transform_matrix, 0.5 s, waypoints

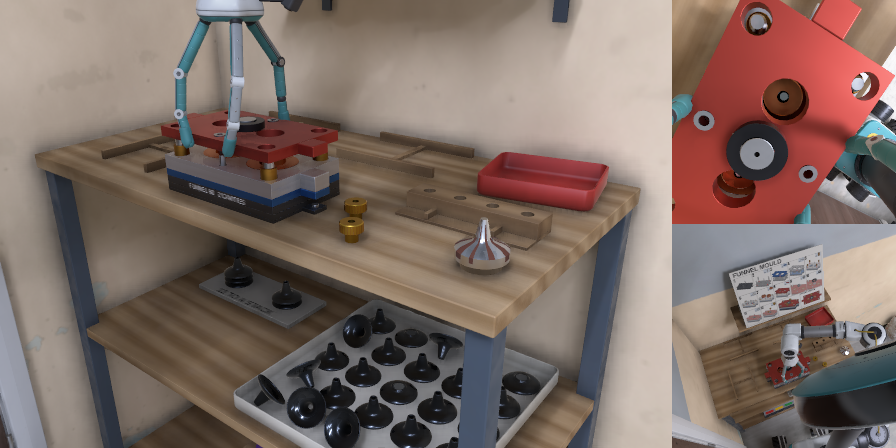R 470 8 89, -5 0 -100, -99 -13 5, 125, tips 0 -91 198, 35 44 203, -41 44 205. Base. Camera 12 -693 311, 62 68 -39, 74 -68 -2
matrix: 0.129 -0.990 -0.049 0.470 -0.992 -0.129 -0.005 0.008 -0.002 0.050 -0.999 0.089; gripper: 0.125; thumb: 0.000 -0.091 0.198; index: 0.035 0.044 0.203; middle: -0.041 0.044 0.205
base: 0.000 0.000 0.000

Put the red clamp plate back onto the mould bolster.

matrix: 0.129 -0.991 -0.041 0.470 -0.992 -0.129 -0.003 0.010 -0.002 0.042 -0.999 0.082; gripper: 0.110; thumb: 0.000 -0.040 0.203; index: 0.014 0.008 0.199; middle: -0.022 0.016 0.204
